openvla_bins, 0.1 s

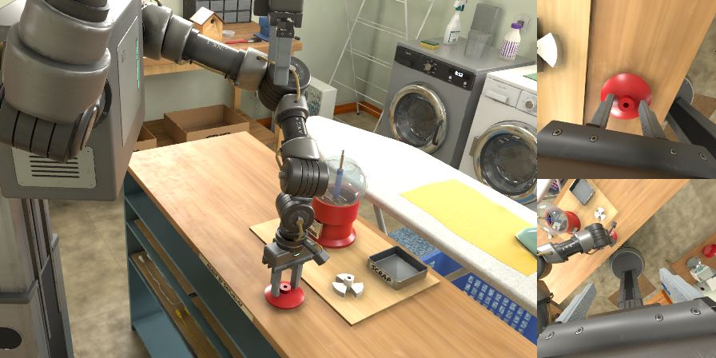R 15 -183 841, -8 87 49, 7 49 -87, 110. L 38 246 1200, -8 87 48, -83 21 -52, 44. Base. Camera 828, 8 -87 -49

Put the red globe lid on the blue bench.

128 128 128 128 128 128 255 128 128 128 128 128 128 101 128 128 128
